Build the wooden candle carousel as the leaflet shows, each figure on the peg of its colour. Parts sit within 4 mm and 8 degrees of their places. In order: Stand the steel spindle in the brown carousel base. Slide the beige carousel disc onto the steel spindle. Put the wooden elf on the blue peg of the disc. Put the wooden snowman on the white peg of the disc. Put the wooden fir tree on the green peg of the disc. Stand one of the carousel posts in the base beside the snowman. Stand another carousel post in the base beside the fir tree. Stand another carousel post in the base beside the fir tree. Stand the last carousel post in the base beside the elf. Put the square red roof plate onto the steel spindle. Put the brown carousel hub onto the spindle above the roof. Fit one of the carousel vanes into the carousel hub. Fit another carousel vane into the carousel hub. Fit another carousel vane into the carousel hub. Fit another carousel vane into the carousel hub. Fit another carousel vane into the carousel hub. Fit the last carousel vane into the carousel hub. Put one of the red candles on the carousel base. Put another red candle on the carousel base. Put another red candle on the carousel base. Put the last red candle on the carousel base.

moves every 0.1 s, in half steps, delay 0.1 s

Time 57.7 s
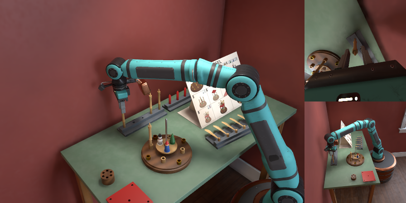C534 R453708539500600500467500594033

hold
hold
R503498499
R503498499500500500467
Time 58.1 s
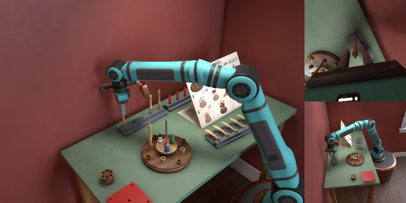C534 R453710539500600500467500594033

hold
R503496499
hold
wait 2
R503484499
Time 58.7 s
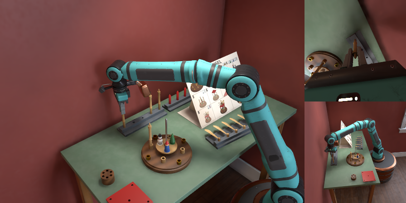C534 R453710539500600500467500594014

R503470499
R503450499
R508436498
R526434489
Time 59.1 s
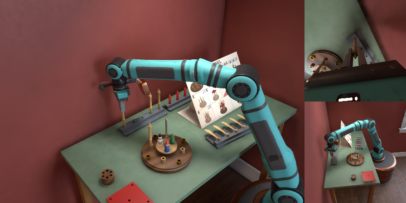C534 R453706539500600500467500594014

R553438477500502500500
R587444461500504500500
R616448449500508500500
R636454440500510500500
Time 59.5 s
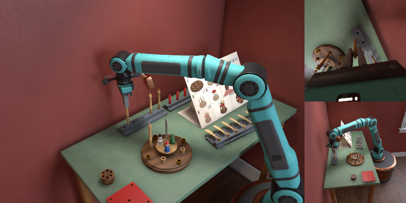C534 R461697535500600500468500595014

R647458435498510499500
R648462434498510499500
R648466434498510499500
R641474436501510498500
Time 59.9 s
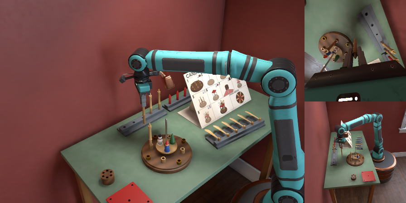C534 R483690525500600500473500596014

R632486440501510498500
R612504448
R591522459498506499500
R567540470
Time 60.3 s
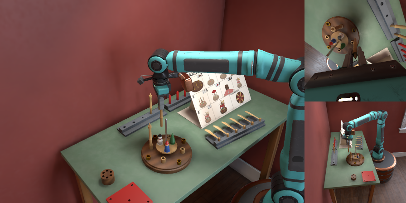C534 R503689516500600501478499598014

R546552480
R528550487
R514538493
R507520497
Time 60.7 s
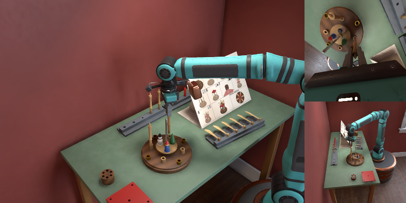C534 R510697513501600500479500598014

hold
hold
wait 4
R502504501
R503510502
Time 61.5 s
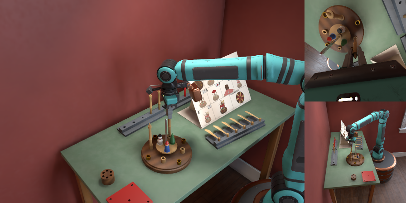C534 R510699512501600500479500598014

R503516502
R503518502
R503522499
R503526499
